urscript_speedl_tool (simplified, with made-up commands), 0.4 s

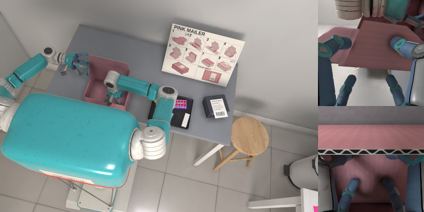R -126 1242 610, 0 100 0, -55 0 84, 59, tips 0 -37 123, 36 0 123, 0 36 123, -37 0 123. L -257 1078 716, 98 6 -21, -20 67 -71, 75, tips 0 45 123, 44 0 123, 0 -44 123, -44 0 123. Base. Camera 1256, 9 90 42, 99 -10 0

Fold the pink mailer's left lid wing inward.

right: speedl(in_tool([0.000, 0.000, 0.000, 0.00, 0.00, 0.00]), a=5)
right: rq_move(129)
right: set_thumb([0.000, 0.000, 0.000])
right: set_index([0.000, 0.000, 0.000])
right: set_middle([0.000, 0.000, 0.000])
right: set_ring([-0.003, 0.000, 0.004])
left: speedl(in_tool([-0.014, -0.006, 0.035, -0.01, 0.01, 0.00]), a=5)
left: rq_move(227)
left: set_thumb([0.000, -0.079, -0.026])
left: set_index([-0.099, 0.000, -0.039])
left: set_middle([0.000, 0.101, -0.036])
left: set_ring([0.100, 0.000, -0.039])
set_base([0.000, 0.000, 0.000])
